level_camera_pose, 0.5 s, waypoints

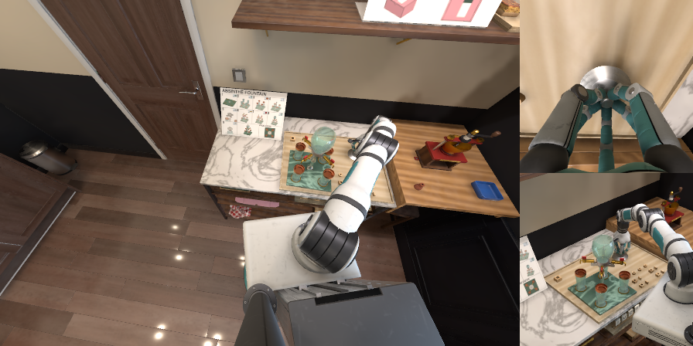R 619 878 668, 5 100 7, 79 -8 60, 16, tips 0 -15 146, 16 -5 145, 10 14 145, -9 13 146, -15 -4 144. Base. Camera 1792, 0 86 50, 100 0 0
R655719417505600507579492560016t500500500i500500500m500500500r500500500l500500500 B500500500

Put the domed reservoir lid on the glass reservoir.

R655702417505600507579491560001t500511494i488503493m492488492r510485489l512503494
